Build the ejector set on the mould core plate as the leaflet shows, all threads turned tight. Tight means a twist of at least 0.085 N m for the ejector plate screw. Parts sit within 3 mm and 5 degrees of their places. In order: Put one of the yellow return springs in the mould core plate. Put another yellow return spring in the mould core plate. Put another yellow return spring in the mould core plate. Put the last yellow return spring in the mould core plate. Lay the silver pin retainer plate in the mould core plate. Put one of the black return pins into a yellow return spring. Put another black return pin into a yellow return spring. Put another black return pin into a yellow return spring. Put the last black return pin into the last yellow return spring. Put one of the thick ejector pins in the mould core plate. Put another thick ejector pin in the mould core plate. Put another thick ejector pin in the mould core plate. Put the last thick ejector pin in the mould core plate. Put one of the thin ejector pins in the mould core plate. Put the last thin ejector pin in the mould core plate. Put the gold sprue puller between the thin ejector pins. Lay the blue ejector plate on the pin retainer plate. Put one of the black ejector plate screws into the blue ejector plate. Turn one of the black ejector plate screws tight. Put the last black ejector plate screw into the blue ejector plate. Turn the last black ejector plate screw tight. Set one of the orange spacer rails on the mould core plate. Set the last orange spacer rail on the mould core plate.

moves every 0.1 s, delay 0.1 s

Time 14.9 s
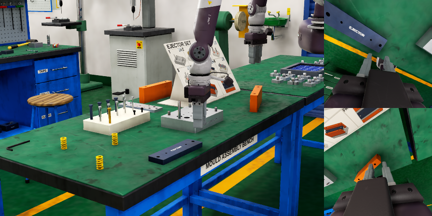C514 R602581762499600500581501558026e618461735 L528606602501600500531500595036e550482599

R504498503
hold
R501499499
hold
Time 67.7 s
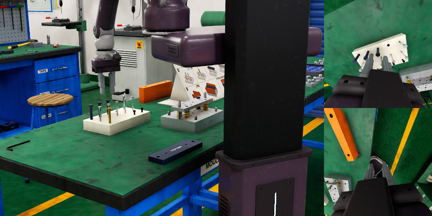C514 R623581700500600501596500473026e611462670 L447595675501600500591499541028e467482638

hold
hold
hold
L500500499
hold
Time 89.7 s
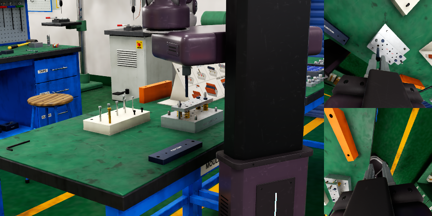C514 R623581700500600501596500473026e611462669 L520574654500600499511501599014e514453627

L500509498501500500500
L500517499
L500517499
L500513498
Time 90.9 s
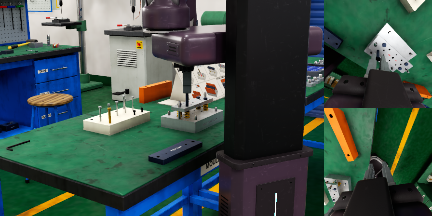C514 R623581700500600501596500473026e611462669 L520591653499600500511501599014e516467635

L499514498
L499520498
L499519499
L499514499
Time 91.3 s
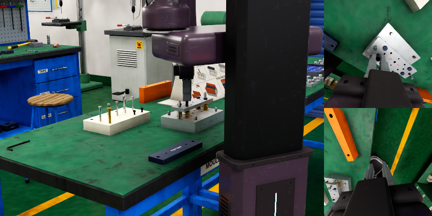C514 R623581700500600501596501473026e611462669 L520599653500600500511500599014e516473638

L500506498
L500501498
hold
hold
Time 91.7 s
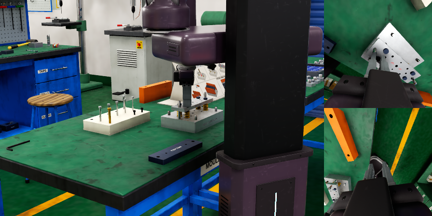C514 R623581700500600501596500473026e611462669 L520603653500600500511500599014e517477639

L499499499500500500510
L499499499500500500506
hold
hold
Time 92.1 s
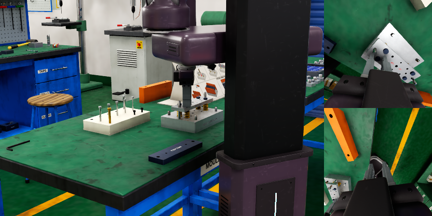C514 R623581700500600501596501473026e611462669 L520603653500600500511500599020e517477639

L500492498
L500480498
L496474500500501500504
L490476501500504500500
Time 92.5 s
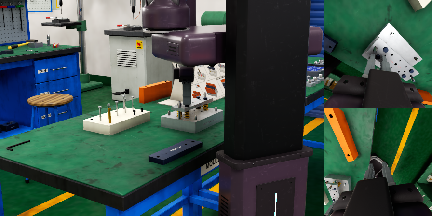C514 R623581700500600501596500473026e611462669 L520599653500600500511500599020e517473637

L478484503500509500500
L463494507500517500500
L453500511500523500500
L449503512500524501500
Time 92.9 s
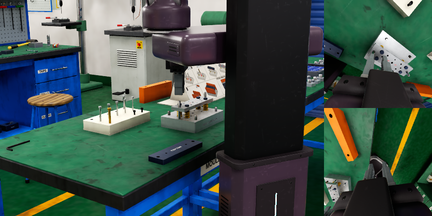C514 R623581700500600501596501473026e611462669 L511592655500600500525500597024e509467636

L447503511500524501500
L447503510500525501500
L447502511500525501500
L447502511500525501500
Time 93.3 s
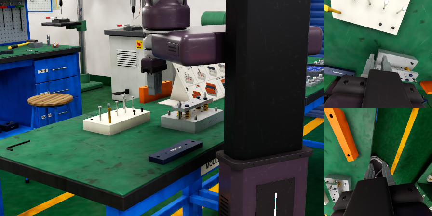C514 R623581700500600501596501473026e611462669 L489593661501600500558500581024e492470638

L447503511500524501500
L447503511500524501500
L454502509500521501500
L465501507500516501500
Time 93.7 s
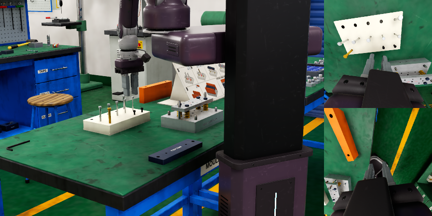C514 R623581700500600501596501473026e611462669 L467595666501600499583499555024e477474638

L478501504500510501500
L490500501500505501500
hold
hold
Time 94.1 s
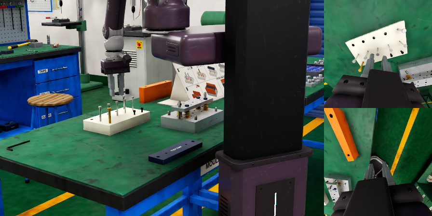C514 R623581700500600501596500473026e611462669 L457595668501600499592499540024e471477637

hold
L499507499
L499515499
L500516499
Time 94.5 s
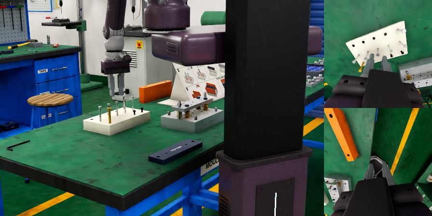C514 R623581700500600501596501473026e611462669 L457596669501600499592500540024e471478638

L500512499501500501500
L500506498
hold
hold
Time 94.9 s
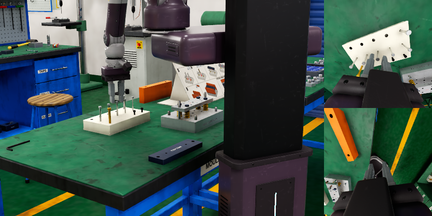C514 R623581700500600501596500473026e611462669 L457602669500600499592500540024e471483639

L500500499500500500476
hold
hold
L499499499
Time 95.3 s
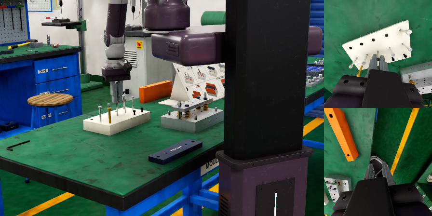C514 R623581700500600501596500473026e611462669 L457602668500600499592500540010e471483639

hold
hold
L500485499
L500470499
L501462498
